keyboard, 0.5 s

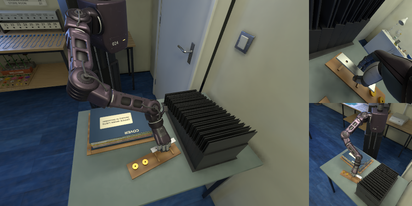R 77 599 340, 0 100 0, 57 0 -82, 17, tips 13 25 104, 18 55 105, 3 54 105, -10 53 102, -23 51 92. Base. Camera 660, 4 70 72, 100 -6 0

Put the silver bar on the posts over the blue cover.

> a24 r51 w53 q21 x14
